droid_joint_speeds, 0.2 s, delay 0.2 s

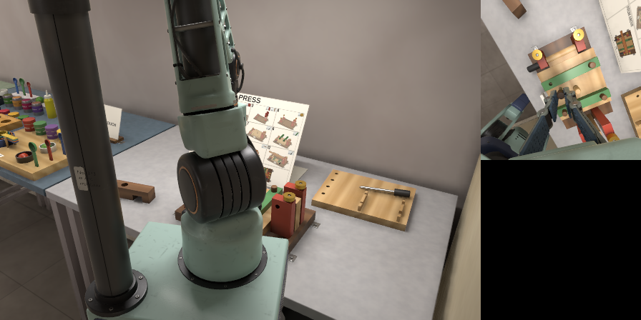R joints -40 18 -31 125 15 39 119, 402 84 1013, 1 0 -100, 87 -49 1, 16. Torso joints 432. Base. Camera -458 -131 1500, 87 18 -45, 20 -98 0

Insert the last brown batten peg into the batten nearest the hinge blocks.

[-0.01, 0.06, 0.05, 0.06, 0.06, -0.12, 0.00, 1.00, 0.000, 0.000, 0.000, 0.00]
